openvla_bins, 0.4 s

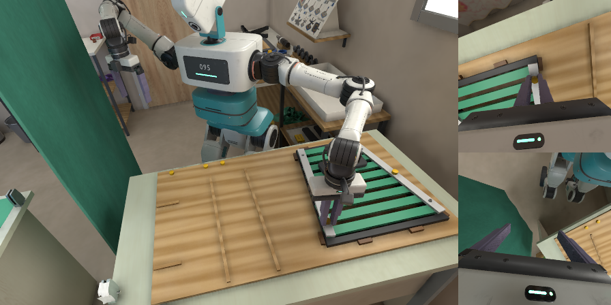R -380 -229 1050, 10 76 64, 87 25 -43, 128. L 290 197 754, 10 77 64, -99 9 5, 18. Base. Camera 724, -10 -76 -64

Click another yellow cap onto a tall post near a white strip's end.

128 128 128 128 128 128 255 127 125 127 128 128 128 0 128 128 128
